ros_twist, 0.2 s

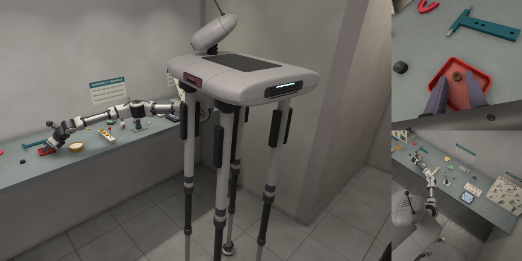R 637 756 869, 46 60 -66, 79 -61 -1, 29. Base. Camera -812 691 1595, 76 -47 -45, -52 -85 1

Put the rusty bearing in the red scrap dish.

twist: {linear: {x: -0.008, y: -0.013, z: 0.086}, angular: {x: 0.00, y: 0.00, z: 0.00}}
gripper: {position: 0.029}
cmd_vel: {linear: {x: 0.000, y: 0.000}, angular: {z: 0.00}}
